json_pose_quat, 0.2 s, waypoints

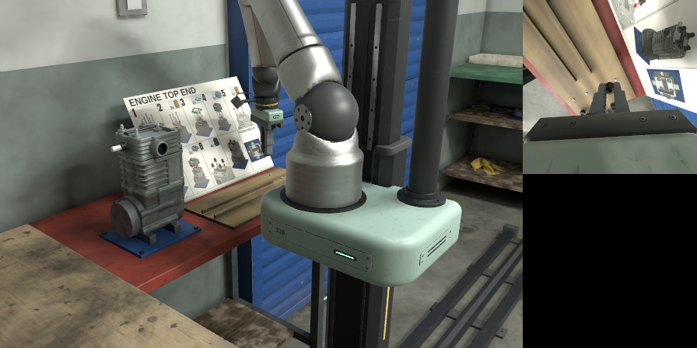R -251 -389 835, 0 0 -100, -38 -93 0, 12. Base. Camera 806 509 1273, -71 -62 -35, -65 76 -1
{"arm": {"position": [-0.251, -0.389, 0.835], "rotation": [0.001, 0.981, -0.192, -0.002], "gripper": 0.012}, "base": [0.000, 0.000, 0.000]}

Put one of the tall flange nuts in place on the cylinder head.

{"arm": {"position": [-0.213, -0.384, 0.858], "rotation": [0.000, 0.993, -0.115, 0.001], "gripper": 0.000}}
